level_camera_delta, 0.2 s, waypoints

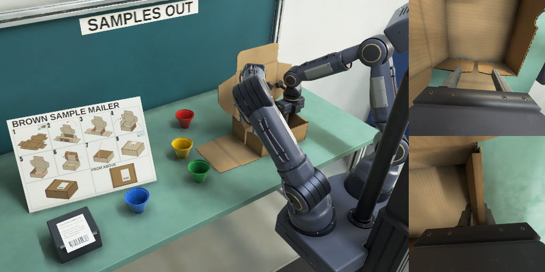R 365 893 1328, 3 100 2, 85 -4 53, 24. L 183 825 1210, -1 100 1, 54 1 -84, 69. Base. Camera 923, 1 59 81, 100 -2 0

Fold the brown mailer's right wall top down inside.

R506502504500500500476 L501510497499500499503 B500500500
